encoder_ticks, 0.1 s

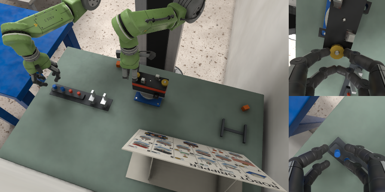R joints 18 1 35 66 135 127 -20, 498 -337 880, 0 0 -100, -72 70 0, 29, tips 19 -23 146, 18 22 146, -18 22 147, -18 -23 147. L joints -30 -14 43 84 120 148 -18, 400 11 928, 0 0 -100, 98 21 0, 22, tips 18 18 146, 18 -19 146, -18 -6 141, -18 5 141. Torso joints 800. Base. Camera 834 206 1603, -46 -15 -88, -30 95 -1
2257,2060,2450,2794,3580,3497,1825,29,19,-23,146,18,22,146,-18,22,147,-18,-23,147,1704,1887,2540,3001,3411,3732,1844,22,18,18,146,18,-19,146,-18,-6,141,-18,5,141,800,0,0,2048

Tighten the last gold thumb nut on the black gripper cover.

2257,2060,2450,2795,3580,3497,1825,29,18,-23,146,18,23,146,-18,23,146,-18,-23,146,1702,1875,2558,2992,3416,3726,1770,7,18,-2,136,18,12,130,-18,10,132,-18,-11,132,800,0,0,2048
